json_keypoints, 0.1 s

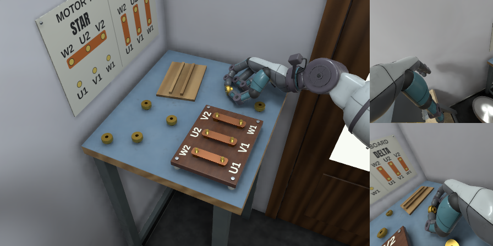R 720 -536 9, 68 47 -56, 57 -82 1, 12, tips 24 35 133, 27 79 136, 9 55 78. L 825 151 329, 0 0 -100, -100 0 0, 119, tips 21 13 152, 30 -130 154, 6 -130 154. Base. Camera 518 105 570, 33 -62 -71, -90 -43 -4
{"right": {"points": [637.7, -592.5, 75.9, 710.5, -522.7, 9.0, 728.9, -549.0, 9.2], "thumb": [24.3, 34.7, 133.0], "index": [26.5, 79.0, 135.5], "middle": [8.9, 55.4, 78.5]}, "left": {"points": [825.0, 151.2, 449.4, 755.5, 151.2, 329.4, 894.5, 151.2, 329.4], "thumb": [21.3, 13.5, 151.9], "index": [30.0, -129.6, 153.6], "middle": [5.8, -130.1, 154.5]}, "base": [0.0, 0.0, 0.000]}

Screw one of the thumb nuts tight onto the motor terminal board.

{"right": {"points": [637.9, -592.4, 75.9, 707.9, -518.6, 8.9, 731.8, -552.8, 9.2], "thumb": [24.3, 26.7, 134.0], "index": [25.5, 88.0, 134.5], "middle": [8.9, 54.4, 82.5]}, "left": {"points": [825.1, 151.3, 449.6, 755.5, 151.3, 329.6, 894.5, 151.3, 329.5]}, "base": [0.0, -0.2, 0.000]}
